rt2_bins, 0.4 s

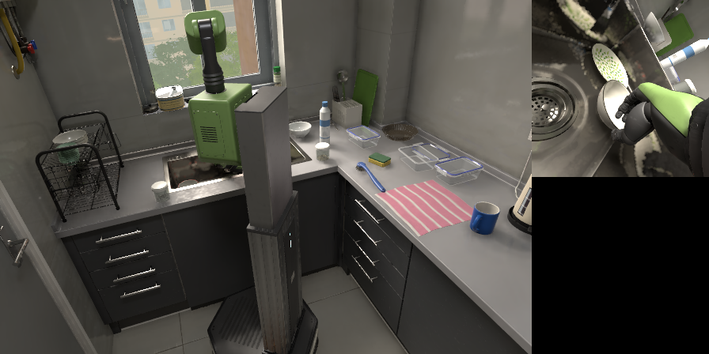R 223 -509 714, -33 10 -94, -50 -86 9, 23, tips 15 28 124, 21 65 126, 4 66 125, -13 67 121. Base. Camera -502 957 1710, 34 -79 -51, -94 -34 -8

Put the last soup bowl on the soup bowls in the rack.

0 126 125 113 129 128 114 196 128 128 128 128 128 128 128 128 128 128 128 128 128 128 128
